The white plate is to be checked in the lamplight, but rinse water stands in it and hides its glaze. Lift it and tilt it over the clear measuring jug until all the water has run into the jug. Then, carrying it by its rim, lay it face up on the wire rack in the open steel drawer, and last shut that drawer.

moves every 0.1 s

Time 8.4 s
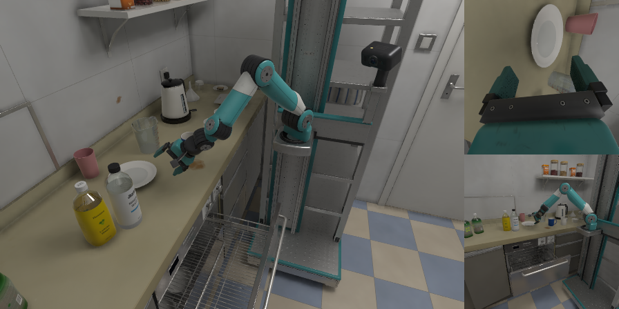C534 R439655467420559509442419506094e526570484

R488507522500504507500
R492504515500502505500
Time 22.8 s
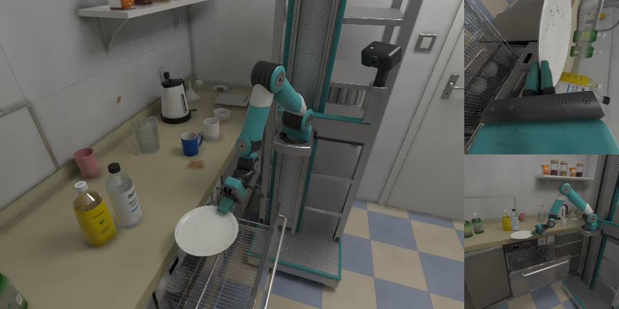C534 R498669411454545424474411463004e534573471

R512551495502494503500
R509555504501496501500
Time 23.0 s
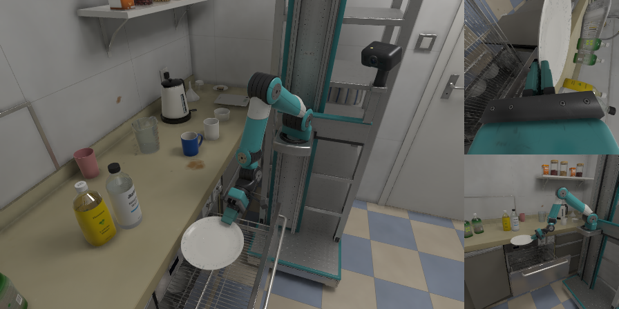C534 R501679409457546423478411460004e531581466

R504559514501499500500
R503560518
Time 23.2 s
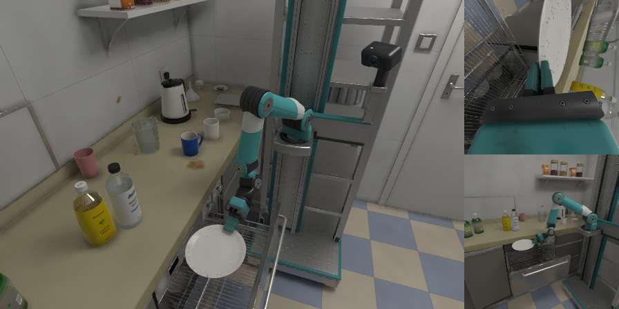C534 R502691411458547423478412458004e524592463

R501562519501501500500
R501562516501501499500
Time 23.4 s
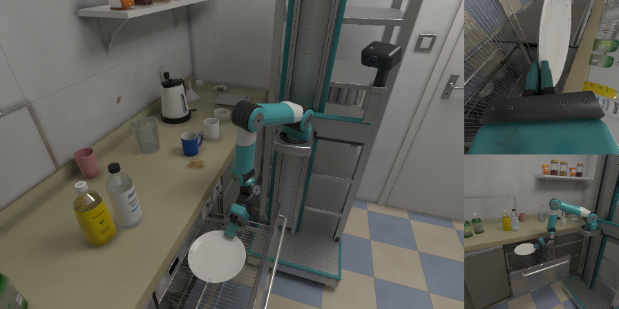C534 R502705415457548423478412458004e517605462

R501559511
R501559508500501499500
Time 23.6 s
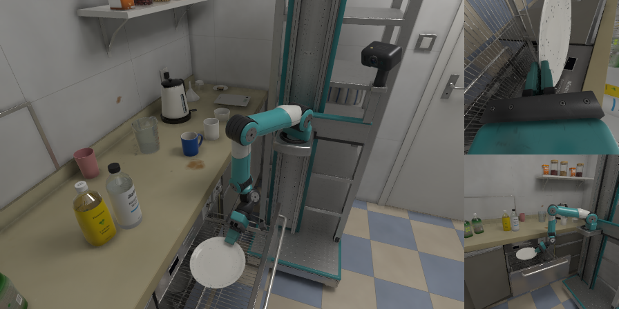C534 R502717417458549424477413457004e513619462

R501554505501500500500
R501554502501500500500
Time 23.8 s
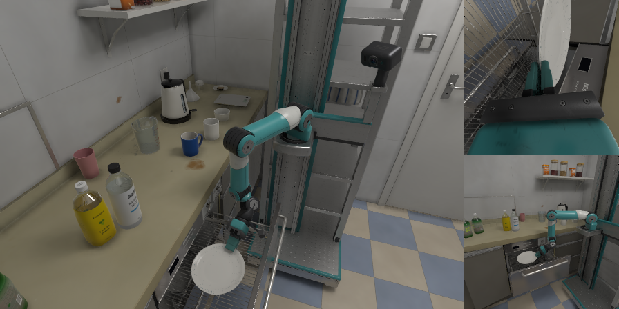C534 R502729419458550425476414456004e511631462

R500553501
R501555500500500499500
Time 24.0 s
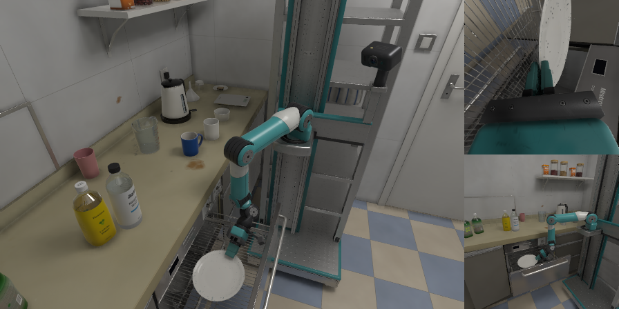C534 R502740419458551425476414455004e512641462

R501552500501500499500
R501547499
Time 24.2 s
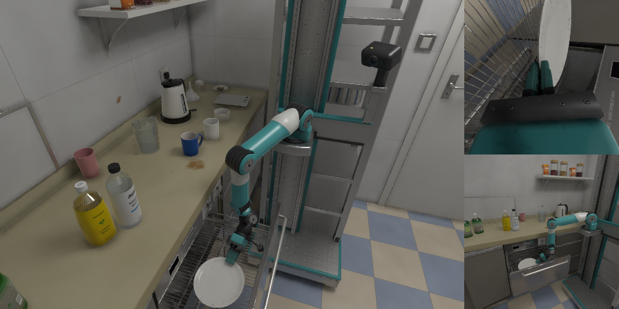C534 R502752419458552426475415454004e514651462

R501538500
R501529500500500500500
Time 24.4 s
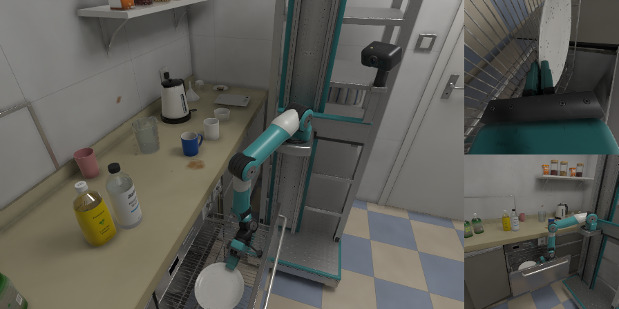C534 R502760419458553426475415454004e516658463

R500519499
R500511499
